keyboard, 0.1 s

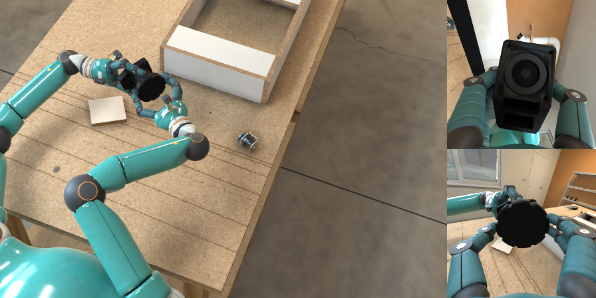R -110 1279 1095, -53 9 85, 82 -22 53, 79, tips 0 -48 146, 12 48 147, -12 49 147. L -135 1288 1132, 92 -14 -36, -15 -99 0, 38, tips 0 33 145, 12 -22 146, -12 -23 147. Camera 1569, 5 81 58, 100 -7 0

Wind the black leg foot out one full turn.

R> x18 thumb 0 12 -3 index 0 -8 -2 middle 0 -8 -2 L> x15
